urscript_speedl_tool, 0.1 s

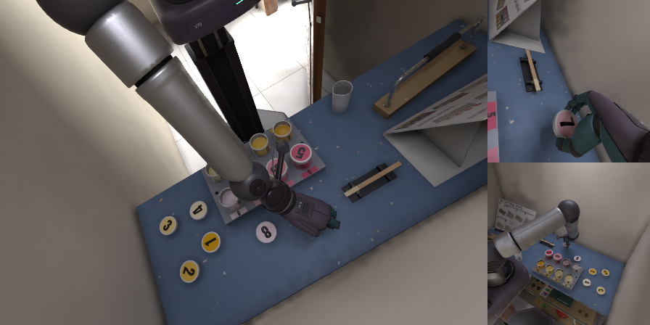R 17 614 124, 0 100 -1, 93 0 -37, 50, tips 15 14 124, 24 78 125, 6 78 125, -10 42 56, -22 41 51. Base. Camera 697, -23 88 41, 97 25 0

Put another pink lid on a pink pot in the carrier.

speedl(in_tool([0.037, -0.203, -0.053, 0.02, 0.02, 0.20]), a=5)
rq_move(162)
set_thumb([0.000, 0.000, 0.000])
set_index([0.000, 0.000, 0.000])
set_middle([0.000, 0.000, 0.000])
set_ring([0.000, 0.000, 0.000])
set_little([0.000, 0.000, 0.000])
set_base([0.000, 0.000, 0.00])
